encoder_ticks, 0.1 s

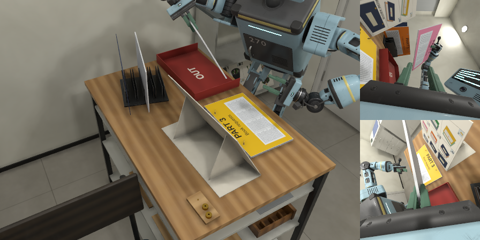R joints 149 44 -88 81 -41 82 2, 537 -155 364, 0 69 -73, 68 -53 -50, 5. L joints -37 114 34 125 59 52 -93, 441 161 176, 30 -91 28, -36 16 92, 40. Torso joints 335. Base. Camera 1614 572 1020, -60 -45 -66, -60 80 0
3747,2545,1041,2970,1580,2984,2075,5,1630,3345,2437,3465,2720,2641,985,40,335,0,0,2048

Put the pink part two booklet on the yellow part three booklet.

3707,2483,1066,2944,1635,2951,2118,0,1602,3382,2489,3469,2731,2697,927,40,335,0,0,2048
